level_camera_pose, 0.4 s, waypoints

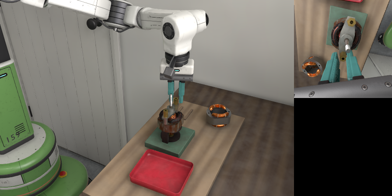R 76 510 790, 0 100 0, -99 0 14, 19. Camera 677, -1 54 84, 100 3 0
R519628448500600500401500514019

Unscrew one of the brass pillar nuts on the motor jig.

R519627448500600500419500559019
